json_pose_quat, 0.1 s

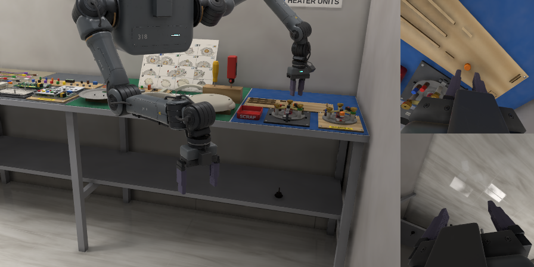R 587 -120 -3, 0 0 -100, 0 -100 0, 94. L 105 693 73, -1 0 -100, 27 96 0, 30. Base. Camera 1499 -656 531, -81 48 -34, 50 86 2
{"right": {"position": [0.587, -0.120, -0.003], "rotation": [0.000, -1.000, 0.000, 0.000], "gripper": 0.094}, "left": {"position": [0.105, 0.693, 0.073], "rotation": [0.004, -0.134, -0.991, 0.001], "gripper": 0.030}, "base": [0.000, 0.000, 0.000]}

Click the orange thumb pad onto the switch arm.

{"right": {"position": [0.586, -0.119, -0.003]}, "left": {"position": [0.104, 0.693, 0.068]}}
